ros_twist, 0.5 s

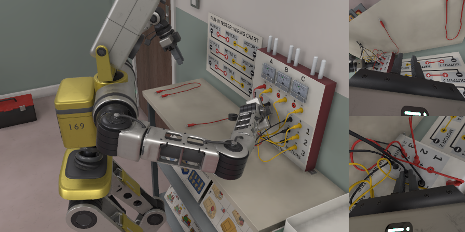R 582 92 116, 53 69 -49, -21 67 71, 10. L 307 388 235, 45 -14 -88, 30 95 0, 23. Base. Camera 111 -972 798, 10 85 -52, 99 -13 -1

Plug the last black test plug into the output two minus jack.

right_twist: {linear: {x: 0.008, y: 0.001, z: 0.001}, angular: {x: 0.00, y: -0.02, z: -0.01}}
right_gripper: {position: 0.023}
left_twist: {linear: {x: 0.001, y: -0.005, z: -0.005}, angular: {x: 0.00, y: -0.01, z: -0.09}}
left_gripper: {position: 0.023}
cmd_vel: {linear: {x: -0.001, y: 0.000}, angular: {z: -0.001}}
